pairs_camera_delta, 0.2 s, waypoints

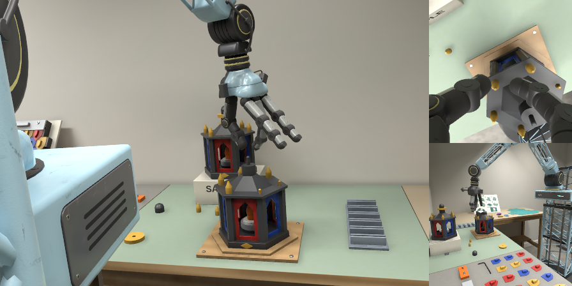R 84 -5 1004, 16 96 24, 69 6 -72, 21, tips 0 -23 176, 30 119 162, 0 21 178, -30 122 159. Camera 423, -8 -98 -20

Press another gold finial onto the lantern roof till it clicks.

position x=-23 y=-8 z=+22 rotation rx=+1.4 ry=-9.6 rz=-3.8 grip=+1 thumb thumb_x=+0 thumb_y=+0 thumb_z=+0 index index_x=+0 index_y=+3 index_z=-3 middle middle_x=+0 middle_y=+0 middle_z=+0 ring ring_x=+0 ring_y=+2 ring_z=-1
